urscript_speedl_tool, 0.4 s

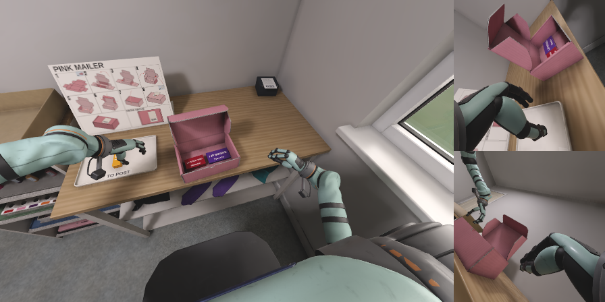R 188 478 330, -74 47 48, -39 -88 26, 0, tips 12 35 105, 18 43 106, 4 42 105. L -315 459 304, -14 98 11, -62 0 -79, 48, tips 13 -9 105, 18 -70 105, 3 -69 106. Base. Camera 1368, 3 80 59, 100 -3 0

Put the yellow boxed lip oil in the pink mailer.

speedl(in_tool([0.000, 0.000, 0.000, 0.00, 0.00, 0.00]), a=5) # right
rq_move(255) # right
set_thumb([0.000, 0.000, 0.000]) # right
set_index([0.000, 0.000, 0.000]) # right
set_middle([0.000, 0.000, 0.000]) # right
speedl(in_tool([-0.086, 0.027, 0.020, 0.12, 0.00, 0.69]), a=5) # left
rq_move(104) # left
set_thumb([0.000, 0.000, 0.000]) # left
set_index([0.000, 0.000, 0.000]) # left
set_middle([0.000, 0.000, 0.000]) # left
set_base([0.000, 0.000, 0.000])
